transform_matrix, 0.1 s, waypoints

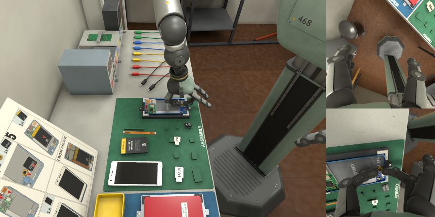R 368 -217 20, -15 10 -98, -83 53 18, 6, tips 0 -14 129, 23 94 135, 0 10 130, -23 97 134. L 366 222 255, 0 0 -100, 0 -100 0, 126, tips 0 76 145, 23 -74 147, 0 -74 147, -23 -74 147. Base. Camera 744 168 625, -38 -52 -76, -82 56 3
right matrix: -0.539 -0.829 -0.151 0.368 -0.842 0.530 0.096 -0.217 0.000 0.179 -0.984 0.020; gripper: 0.006; thumb: 0.000 -0.014 0.129; index: 0.023 0.094 0.135; middle: 0.000 0.010 0.130; ring: -0.023 0.097 0.134
left matrix: 1.000 0.001 -0.002 0.366 0.001 -1.000 0.000 0.222 -0.002 0.000 -1.000 0.255; gripper: 0.126; thumb: 0.000 0.076 0.145; index: 0.023 -0.074 0.147; middle: 0.000 -0.074 0.147; ring: -0.023 -0.074 0.147
base: 0.000 0.000 0.000

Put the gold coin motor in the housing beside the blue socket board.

right matrix: -0.538 -0.828 -0.156 0.368 -0.843 0.529 0.099 -0.218 0.000 0.185 -0.983 0.018; gripper: 0.003; thumb: 0.000 -0.013 0.128; index: 0.023 0.095 0.135; middle: 0.000 0.008 0.129; ring: -0.023 0.099 0.133
left matrix: 1.000 0.001 -0.001 0.367 0.001 -1.000 0.000 0.223 -0.001 0.000 -1.000 0.255
base: 0.000 0.000 0.001
